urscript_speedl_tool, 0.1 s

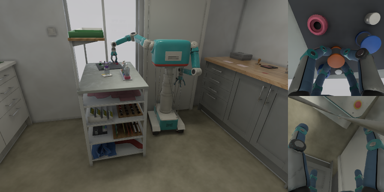R 521 776 2093, 0 100 -1, 8 1 100, 126, tips 0 -73 123, 72 0 123, 0 72 123, -72 0 123. L -386 465 2101, 0 100 0, -53 0 -85, 30, tips 0 21 124, 21 0 124, 0 -22 124, -23 0 123. Base. Camera 1356, 1 42 91, 100 -2 0

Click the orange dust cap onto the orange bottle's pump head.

speedl(in_tool([0.000, 0.000, 0.000, 0.00, 0.00, 0.00]), a=5) # right
rq_move(0) # right
set_thumb([0.000, 0.000, 0.000]) # right
set_index([0.000, 0.000, 0.000]) # right
set_middle([0.000, 0.000, 0.000]) # right
set_ring([0.000, 0.000, 0.000]) # right
speedl(in_tool([0.002, 0.003, -0.010, 0.00, 0.00, 0.00]), a=5) # left
rq_move(231) # left
set_thumb([0.000, -0.073, -0.047]) # left
set_index([-0.095, 0.000, -0.079]) # left
set_middle([0.000, 0.100, -0.078]) # left
set_ring([0.103, 0.000, -0.079]) # left
set_base([0.000, 0.000, 0.00])
